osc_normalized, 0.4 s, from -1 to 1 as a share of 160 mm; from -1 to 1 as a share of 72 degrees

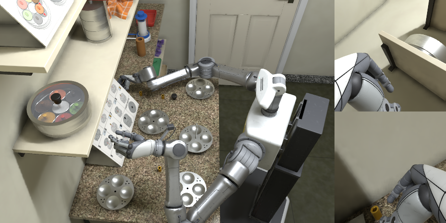R 903 15 900, 30 69 -66, 91 -41 0, 16, tips 15 28 134, 17 73 135, 7 47 80, -11 44 72. L 520 488 1288, 100 -5 6, -2 -91 -41, 12, tips 15 -30 134, 16 -71 136, 7 -47 80, -11 -44 71. Base. Camera 45 922 2141, 32 -55 -77, -89 -46 -4

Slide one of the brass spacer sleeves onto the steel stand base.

[0.070, 0.153, -0.101, 0.000, 0.000, 0.000, 0.69, 0.000, 0.000, 0.000, 0.000, 0.000, 0.000, 0.000, 0.000, 0.000, 0.000, 0.000, 0.000, 0.000, 0.002, 0.002, 0.000, 0.000, 0.000, 0.76, 0.000, 0.000, 0.000, 0.000, 0.000, 0.000, 0.000, 0.000, 0.000, 0.000, 0.000, 0.000, 0.000, 0.000, 0.000]
